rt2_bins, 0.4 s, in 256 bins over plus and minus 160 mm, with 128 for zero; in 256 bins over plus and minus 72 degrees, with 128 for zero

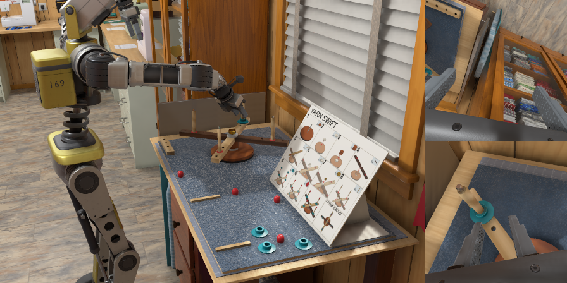R 629 -30 146, 61 23 -76, 36 -93 0, 36. L 324 340 437, 26 0 -97, 0 100 0, 110. Base. Camera -227 -1614 778, 38 84 -39, 90 -43 -2

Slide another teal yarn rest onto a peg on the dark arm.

0 121 55 123 128 129 129 171 128 128 128 128 128 128 0 128 128 128
